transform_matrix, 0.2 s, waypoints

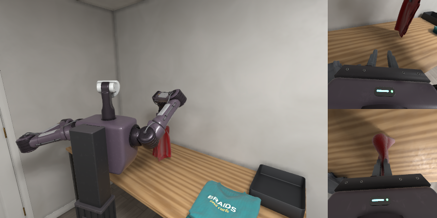R 554 -134 292, 7 4 -100, -46 -89 -7, 8. L 385 336 243, 61 -67 -42, -74 -67 -1, 29. Base. Camera -692 -572 779, 92 31 -24, 32 -95 0
right matrix: 0.887 -0.456 0.074 0.554 -0.460 -0.887 0.039 -0.134 0.048 -0.069 -0.996 0.292; gripper: 0.008
left matrix: 0.279 -0.741 0.611 0.385 -0.315 -0.671 -0.671 0.336 0.907 -0.005 -0.421 0.243; gripper: 0.029
base: 0.000 0.000 0.000

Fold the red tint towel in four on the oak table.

right matrix: 0.832 -0.544 0.109 0.556 -0.551 -0.832 0.059 -0.138 0.059 -0.109 -0.992 0.302; gripper: 0.004
left matrix: 0.281 -0.741 0.610 0.385 -0.315 -0.672 -0.671 0.336 0.907 -0.004 -0.422 0.242
